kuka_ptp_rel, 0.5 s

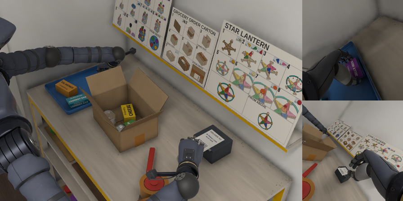R joints 20 58 -5 92 119 -56 -58, 563 -325 1062, 39 51 -77, 47 61 64, 11, tips 15 34 124, 21 60 126, 4 60 125, -13 60 122, -28 62 110. L joints 66 33 -71 43 37 -91 110, 637 471 848, 0 0 -100, 15 -99 0, 64, tips 16 -6 124, 21 -85 126, 4 -85 125, -13 -86 122, -27 -81 109. Torso joints 719. Base. Camera 29 -1054 1993, 38 68 -62, 88 -48 0

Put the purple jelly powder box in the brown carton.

R: GRIP(10.8)
L: PTP_REL {A1 6.01, A2 11.26, A3 0.55, A4 19.14, A5 7.21, A6 -8.30, A7 -13.05}
L: GRIP(49.3)
